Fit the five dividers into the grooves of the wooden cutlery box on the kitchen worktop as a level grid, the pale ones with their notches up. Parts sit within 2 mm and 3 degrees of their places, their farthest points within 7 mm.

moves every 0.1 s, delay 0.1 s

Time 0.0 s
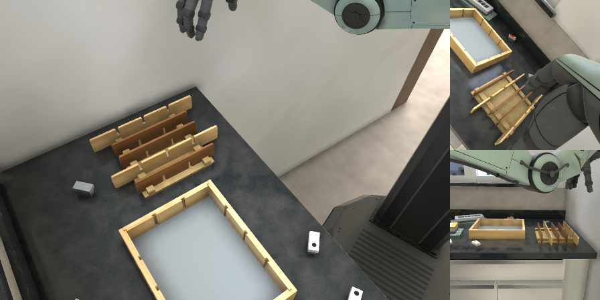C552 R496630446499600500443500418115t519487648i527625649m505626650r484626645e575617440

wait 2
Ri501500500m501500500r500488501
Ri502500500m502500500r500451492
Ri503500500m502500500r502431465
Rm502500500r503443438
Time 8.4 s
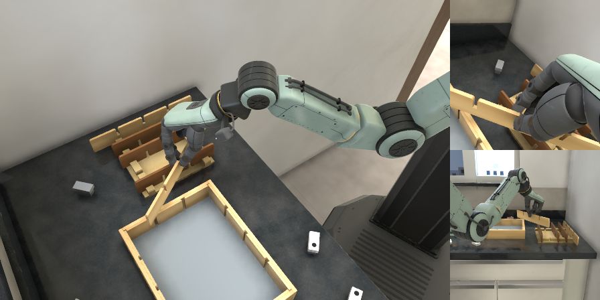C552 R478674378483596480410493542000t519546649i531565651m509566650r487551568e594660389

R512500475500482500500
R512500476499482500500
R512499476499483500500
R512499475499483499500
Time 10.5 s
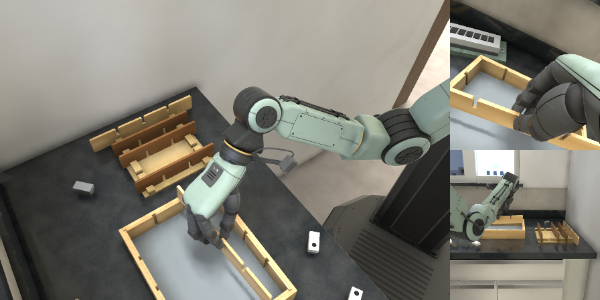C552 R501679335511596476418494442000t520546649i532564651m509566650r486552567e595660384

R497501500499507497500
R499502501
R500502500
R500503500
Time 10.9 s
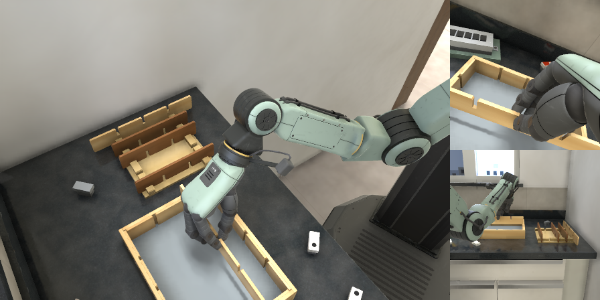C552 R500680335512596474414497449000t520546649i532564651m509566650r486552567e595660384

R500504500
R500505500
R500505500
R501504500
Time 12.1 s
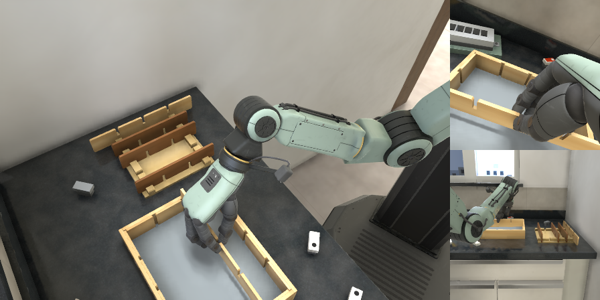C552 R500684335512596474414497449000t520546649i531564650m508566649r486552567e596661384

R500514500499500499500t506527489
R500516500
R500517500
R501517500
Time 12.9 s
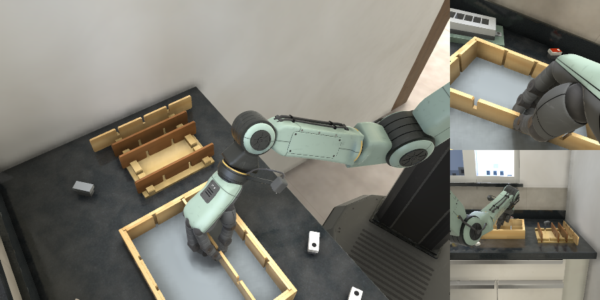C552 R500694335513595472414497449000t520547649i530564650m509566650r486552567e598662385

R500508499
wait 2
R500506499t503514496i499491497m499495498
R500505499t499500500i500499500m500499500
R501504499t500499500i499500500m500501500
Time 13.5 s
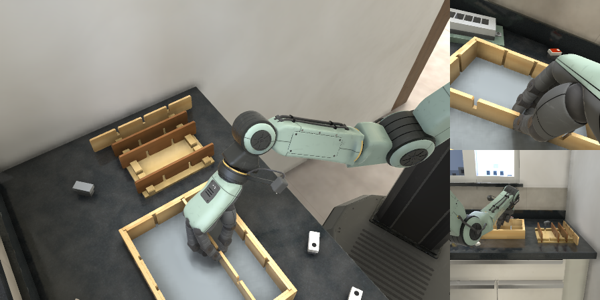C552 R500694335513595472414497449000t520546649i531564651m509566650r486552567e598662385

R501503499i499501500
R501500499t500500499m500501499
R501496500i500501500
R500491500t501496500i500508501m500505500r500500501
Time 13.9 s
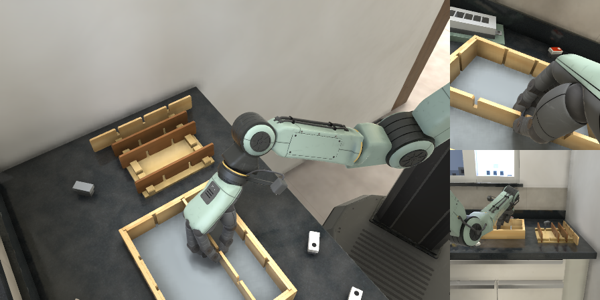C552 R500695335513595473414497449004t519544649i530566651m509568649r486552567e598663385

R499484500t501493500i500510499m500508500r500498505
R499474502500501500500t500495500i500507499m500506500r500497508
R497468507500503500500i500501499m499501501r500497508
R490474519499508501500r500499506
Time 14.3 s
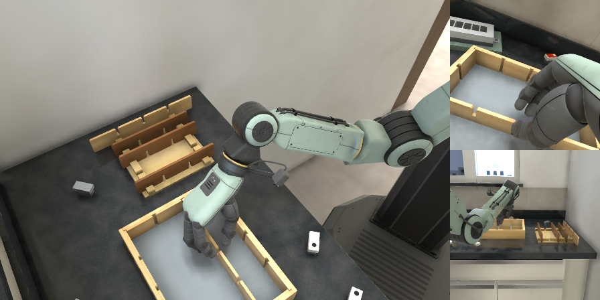C552 R500686336513595472413497450018t520538649i530575650m509575649r487549574e597661385

R484485531498514502500r500500504
R482494537497516502500i501499500
R482499538497516502500t500501500
R481501538497517502500
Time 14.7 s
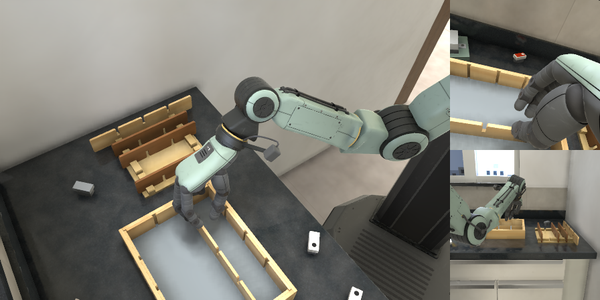C552 R492680349504594467405493469016t519538649i531573650m508574650r487548579e596661389

R482501538498517502500
R482501538498517503500
R481500538498517503500
R482501537498517502500
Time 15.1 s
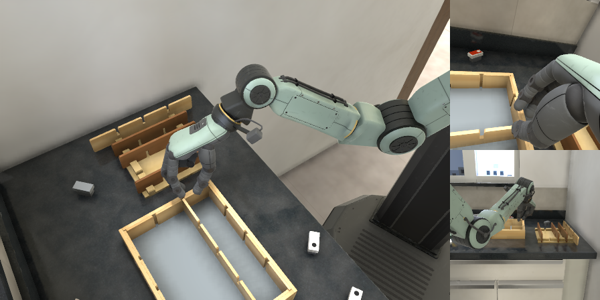C552 R483680366492593463401489495015t519539649i531573650m508574650r487548579e597662394

R482500537498517502500
R482501537498517503500
R481500537498517503500
R481500536498517503500
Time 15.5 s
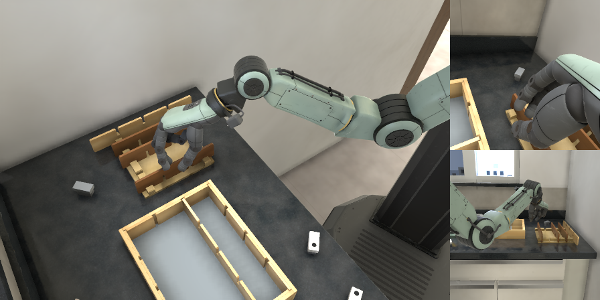C552 R475680380481591463402487518015t519539649i531573650m508574650r487548579e597662398

R482500536498517502500
R482500536498517502500
R481500537498518503500
R481501537498518503500
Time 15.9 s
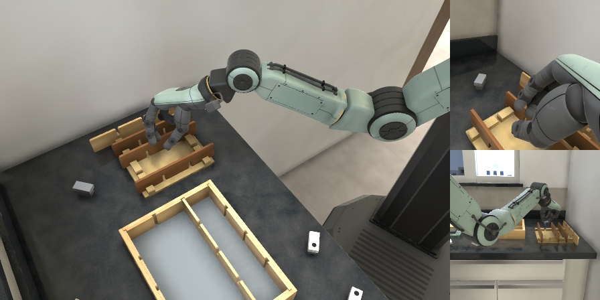C552 R464680399468589466412486546015t519539649i531573650m508574650r487548579e594659401

R481500536498517503500
R481501535498517502500
R482502535498517502500
R483507532498516502500
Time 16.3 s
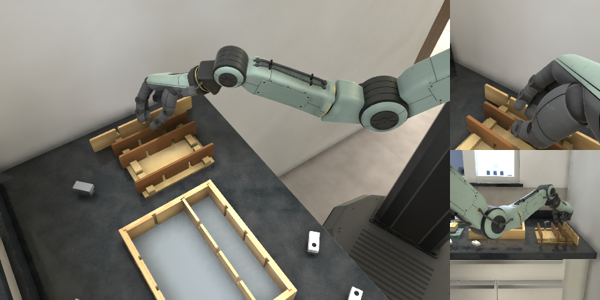C552 R455681415457586472428486568015t519539649i531573650m508574650r487548579e588654403

R485511528499514502500
R489511520499510502500
R493509513500507501500
R497505506
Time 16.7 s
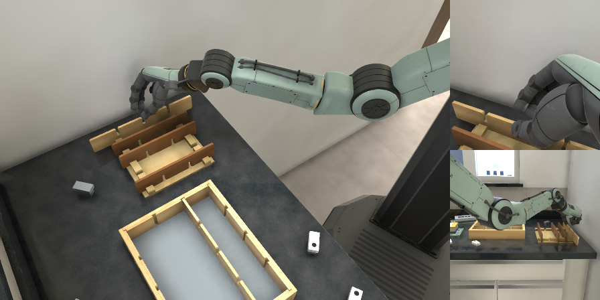C552 R448685426450584478442486580015t519539649i531573650m508574650r487548579e583648406

hold
R501500499500500500500
hold
R500501500
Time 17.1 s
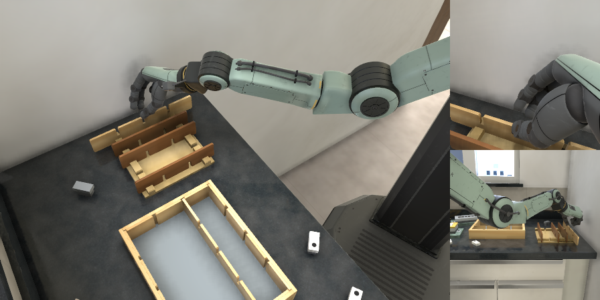C552 R448686427450584480443486581015t519539649i531573650m508574650r487548579e582647406

R500506500
R501511500
R502514501
R501515501
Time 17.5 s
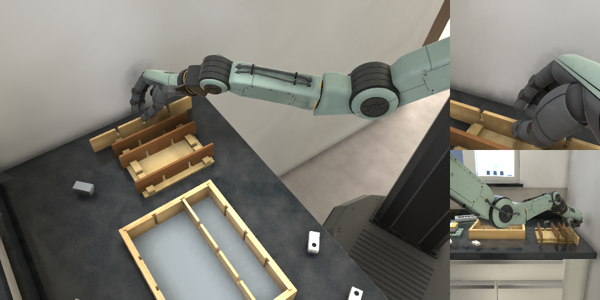C552 R448689427450584479443486581015t519539649i531573650m508574650r487548579e582647406

R500514500
R500511499
hold
R501502500
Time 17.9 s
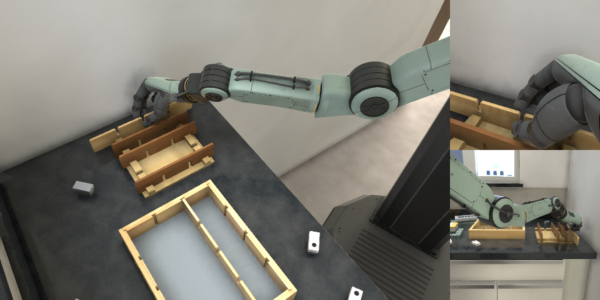C552 R448695427450584479443486581015t519539649i531573650m508574650r487548579e582647406

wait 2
Rt500502500i500497500m500497500
Rt500505500i500494500m500494500
Rt500505500i500494500m500494500
R500499500t500505500i500494500m500494500
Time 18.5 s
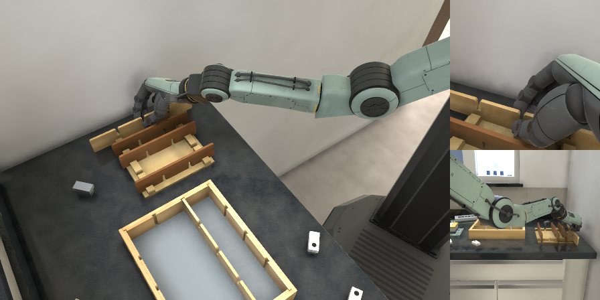C552 R448695428450584480443486581012t520540649i531571650m508572650r487548579e582647406

Rt500505500i500494500m500494500
Rt500504499i499497499m500498499
Rt501512496i498495497m500496497r500500498
Rt502519492i497492496m500493495r500500496
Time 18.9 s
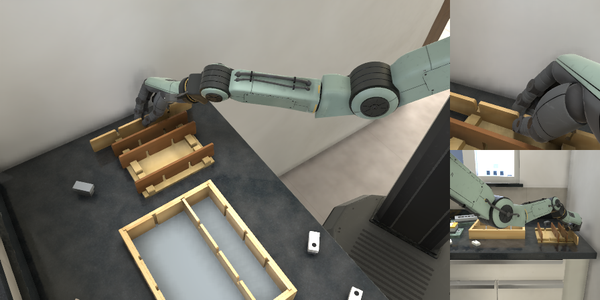C552 R448695428450584480443486581002t520544650i532565651m508565651r487548579e582647406

R500499500t502520492i498490496m499492495
R500492500i498489496m499491496r500500497
R500484500t502519493m499491496r500500497
R500476500r500500497
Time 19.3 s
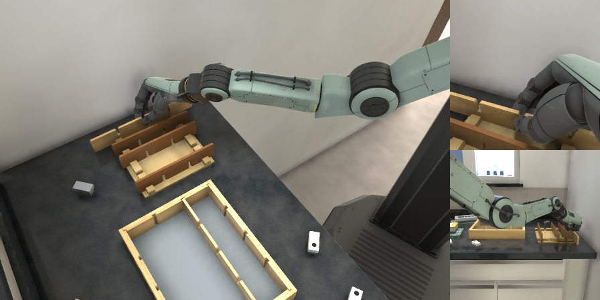C552 R448694428450584480443486581000t520546648i531566650m508565649r487548575e582647406

R500469499r500501497
R502466494500498500500r500501497
R504468487499494500500
R508478476500489500500r500501497
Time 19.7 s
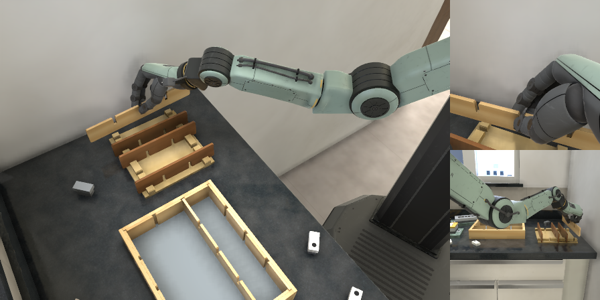C552 R448681426450584479442486580000t519546648i531565650m508565650r487549571e582647406

R511489466500485499500
R513497461499482499500
R512499460499482499500r500502499
R513501460499482499500
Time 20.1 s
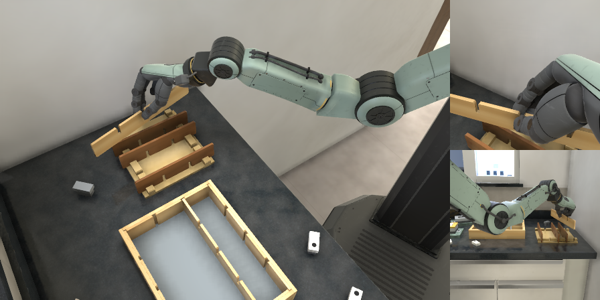C552 R453675413456584469427486567000t519546648i531565650m508565650r487550568e586652404

R513500460499482499500
R512500460499482499500
R512500460500481499500
R512500460500481499500
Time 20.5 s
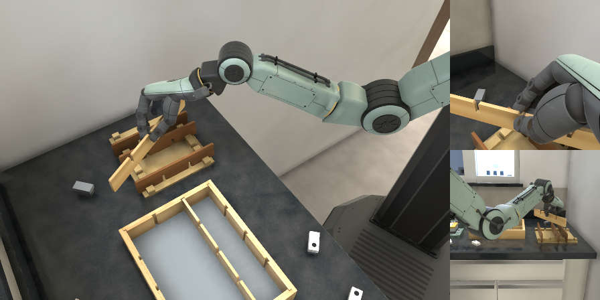C552 R460675395467585458411488545000t519546648i531565650m508565650r486552567e589655402

R512500460499482499500
R512501460499482499500
R512501460499482499500
R512500459499482499500
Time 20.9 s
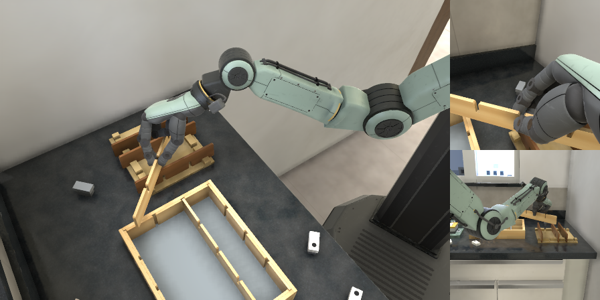C552 R466675377481585452402489519000t519546648i531565650m508565650r486552567e590656399

R512500459499482499500
R512500460499483499500
R512500459499482499500
R512500460499482499500
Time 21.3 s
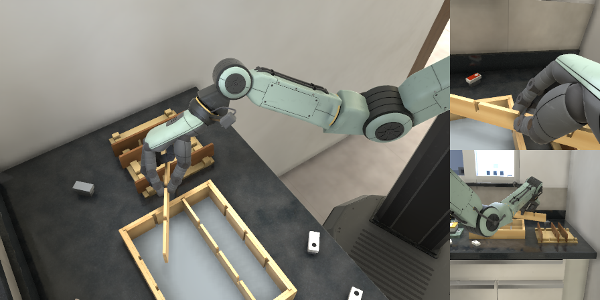C552 R473675359495585448401490492000t519546648i531565650m508565650r486552567e588654395

R512500460499483498500
R512500460500483499500
R512502459500482499500
R511506463499484499500
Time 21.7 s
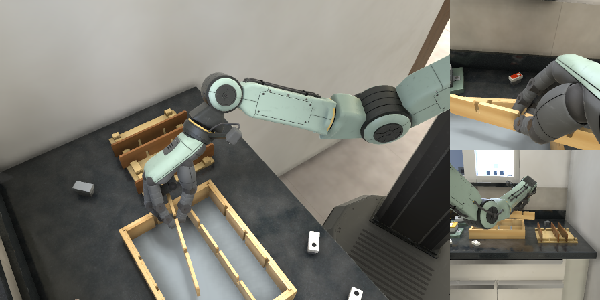C552 R479675341511585449407491465000t519546648i531565650m508565650r486552567e584650390

R509510468499486499500
R507511476500490499500
R504508485500494500500
R503505493500497500500
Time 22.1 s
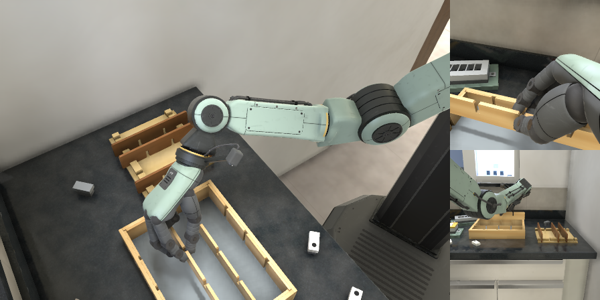C552 R484679327523585452416492446000t519546648i531565650m508565650r486552567e579643385

R501500498
hold
hold
R499502500499502501500
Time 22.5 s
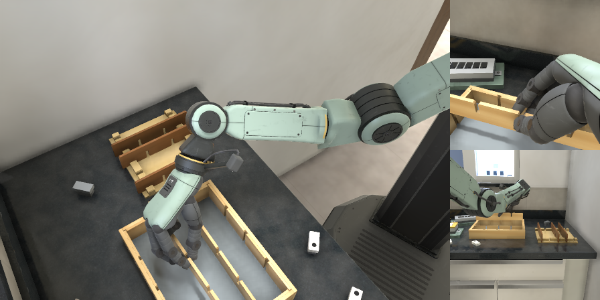C552 R485680325524585453418493444000t519546648i531565650m508565650r486552567e578642384

R498505500498503502500
R499505500
R500504500
R500504500
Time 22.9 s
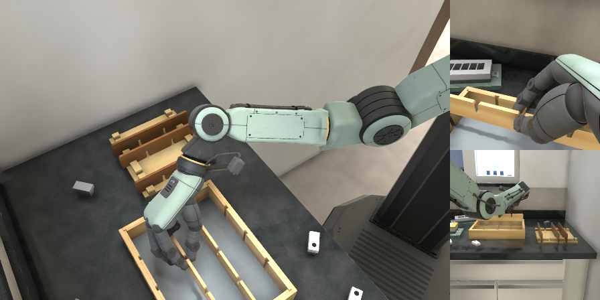C552 R484681325522584451416490446000t519546648i531565650m508565650r486552567e580644385

R501505500
R501505500
R500505500
R500504500
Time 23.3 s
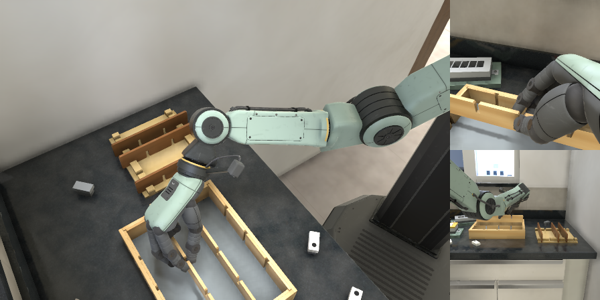C552 R485684325522584451416490446000t519546648i531565650m508565650r486552567e580645385

R500504500
hold
hold
R500501500
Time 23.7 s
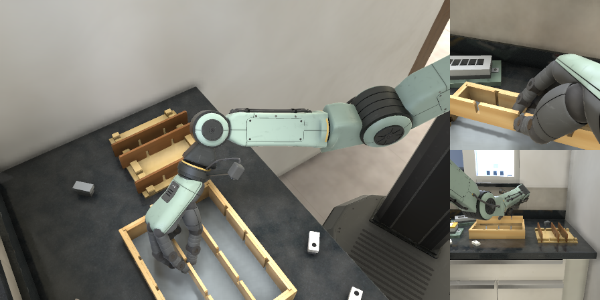C552 R485685325522584451416490446000t519546648i531565650m508565650r486552567e580644385

hold
R500501500t503522491i497488495m499490495
R500504500499500500500t503524490i497487494m499489494
R501509500498500499500t503525490i497486495
R501514501498500499500
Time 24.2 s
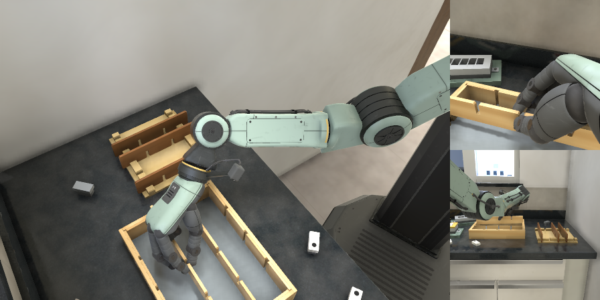C552 R485687325522584450416490446000t519546648i531565650m508565649r486552567e580645385

R500516501
R500517500
R500516500
R500514501
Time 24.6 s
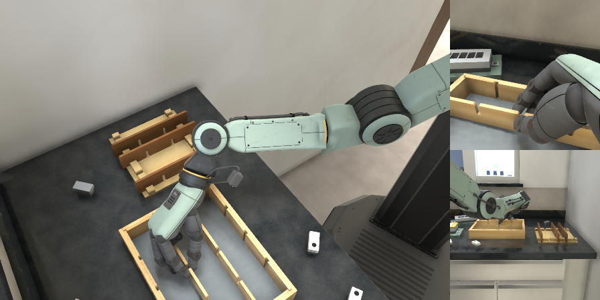C552 R485693325523583449416490446000t519546648i531565650m508565649r486552567e580644385

R500511500
R500507500
R501507500
hold
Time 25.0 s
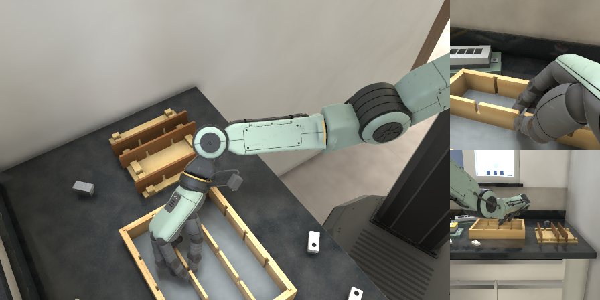C552 R485696325522583448416489447000t520547648i531565650m508565649r486552567e579643385

hold
Rt501513496i498493497m500494498
R501505500t499500500i500499500m500499500
R501504500t500499500i500501500m500501500
R501503499
R500499499t500499499i500500499m500500499
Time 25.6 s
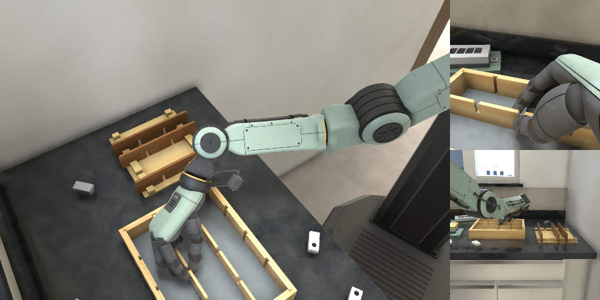C552 R485696325522583449416489447002t520545648i531567651m508567650r486552567e579644385

R501497500t500499500i500501500m500501500
R500491500t500495500i500505500m500505500r500500501
R500483500t500494501i500509500m500507500r500498505
R500472501500501500500t500496500i499506499m500505500r500499506
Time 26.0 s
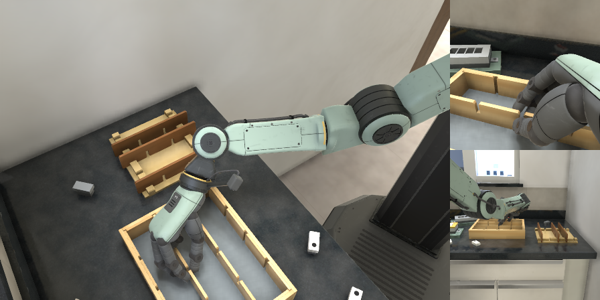C552 R485695325522583449416490447007t520543648i531569651m508569650r486552568e579644385

R499467505500503500500i500502499m500502500r500499506
R495472518500508500500i500499500r500499506
R492483531500513500500r500498505
R491493537500516499500r500498504
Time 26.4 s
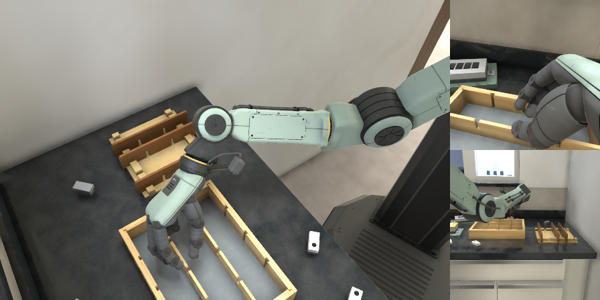C552 R483682328519583448413489452016t520539648i531574650m508574650r487550576e582647387

R491498538500518499500
R490500538500518499500
R491500537500517500500
R490500537501517500500
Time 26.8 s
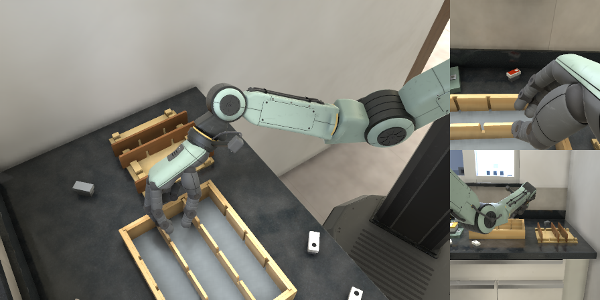C552 R478680345506583444403491477016t520539648i531574650m508574650r487548579e588654392

R490501537501518499500
R490500538500518500500
R491501537501517500500
R491500537501518499500
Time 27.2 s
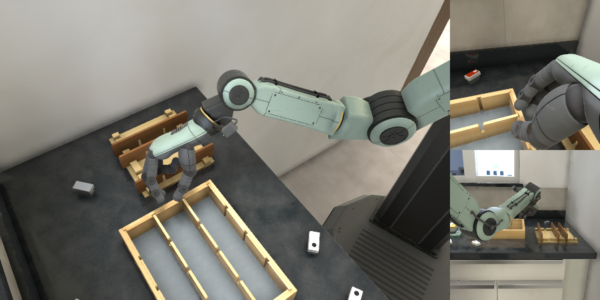C552 R473680362491583445400491503016t520539648i531574650m508574650r487548579e592658396

R491500536501518499500
R490501536501518500500
R490500537501518500500
R490500537501517500500
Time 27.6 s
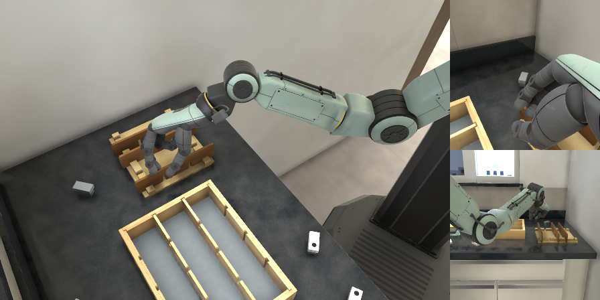C552 R467681379477583450405492530016t520539648i531574650m508574650r487548579e593659398

R490499536501517500500
R490500535501518499500
R489500536501518499500
R489501536501518500500
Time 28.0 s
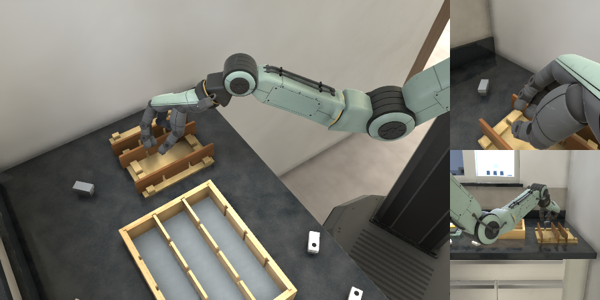C552 R462680395465584458417493555016t520539648i531574650m508574650r487548579e592658400

R490502535501518500500
R491507532501517499500
R492511528501514499500
R493511521501510500500
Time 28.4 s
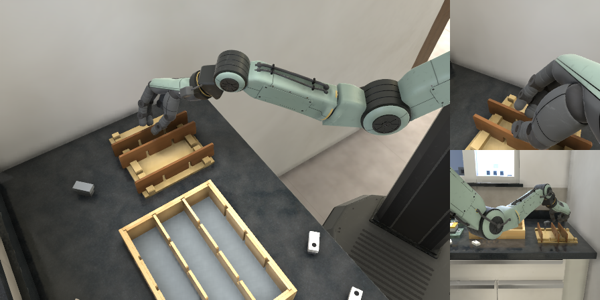C552 R457682411456584469434493575016t520539648i531574650m508574650r487548580e589655402

R496509513501507500500
R498505506501504500500
hold
hold
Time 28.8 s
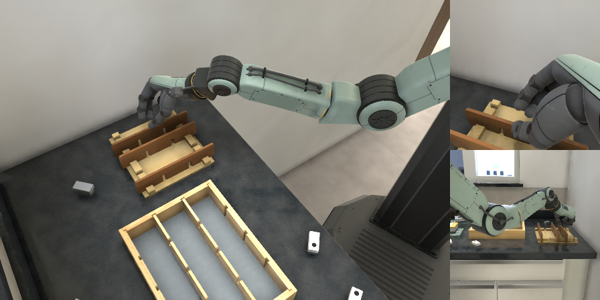C552 R454686418453585475443493582016t520539648i531574650m508574650r487548580e586652402

R501500500
R501501500
R500505500
R500510499
